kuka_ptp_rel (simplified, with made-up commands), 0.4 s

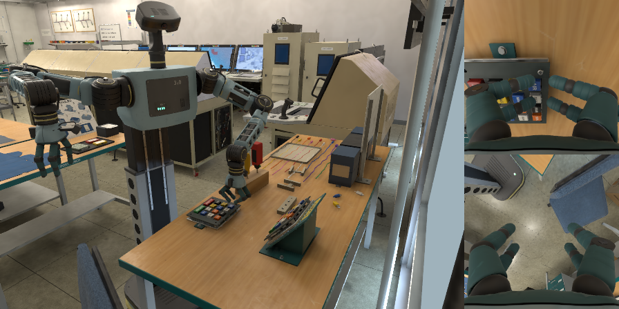R joints 74 138 -72 136 -76 87 -141, 201 -471 346, 1 1 -100, 76 -64 0, 78, tips 19 -47 131, 19 47 131, -19 47 131, -19 -47 131. L joints 58 42 -102 107 -124 62 88, 358 120 44, 2 -9 -100, 97 23 0, 16, tips 19 16 109, 19 -16 109, -19 -16 109, -19 15 109. Torso joints 809. Base. Camera 1206 -708 703, -68 65 -35, 70 72 -1

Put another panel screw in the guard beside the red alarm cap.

L: PTP_REL {A1 5.63, A2 7.07, A3 -1.32, A4 -3.21, A5 11.08, A6 -2.48, A7 -37.79}
L: GRIP(16.4)
